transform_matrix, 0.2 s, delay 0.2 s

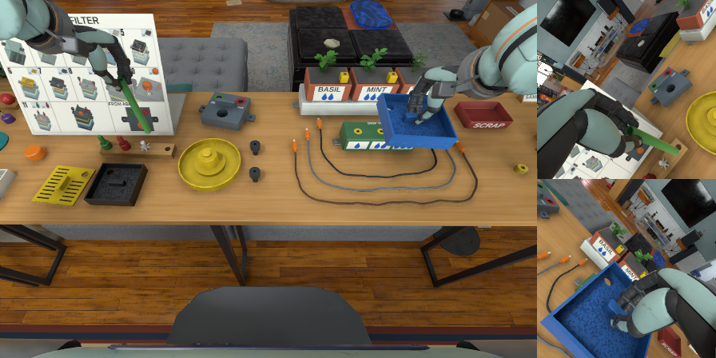R 431 -271 232, 0 0 -100, 100 -1 0, 7, tips 13 28 105, 20 48 105, 6 47 105. L 486 274 262, 1 1 -100, -98 19 -1, 7, tips 13 -30 104, 20 -50 105, 6 -48 105. Base. Head 0 54. Camera 85 0 543, 55 0 -83, 0 -100 0
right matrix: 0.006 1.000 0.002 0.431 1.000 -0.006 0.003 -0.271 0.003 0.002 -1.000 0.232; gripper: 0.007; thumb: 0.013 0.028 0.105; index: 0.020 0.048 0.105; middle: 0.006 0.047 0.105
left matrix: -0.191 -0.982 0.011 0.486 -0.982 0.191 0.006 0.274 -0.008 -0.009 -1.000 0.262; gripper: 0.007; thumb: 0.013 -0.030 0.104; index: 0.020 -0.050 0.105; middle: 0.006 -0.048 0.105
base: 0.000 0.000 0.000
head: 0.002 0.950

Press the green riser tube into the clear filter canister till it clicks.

right gripper: 0.000; thumb: 0.014 0.044 0.099; index: 0.019 0.042 0.102; middle: 0.005 0.037 0.099
left matrix: -0.087 -0.996 -0.001 0.435 -0.996 0.087 0.008 0.268 -0.007 0.002 -1.000 0.277; gripper: 0.000; thumb: 0.014 -0.039 0.101; index: 0.020 -0.046 0.104; middle: 0.005 -0.044 0.103
head: -0.001 0.949
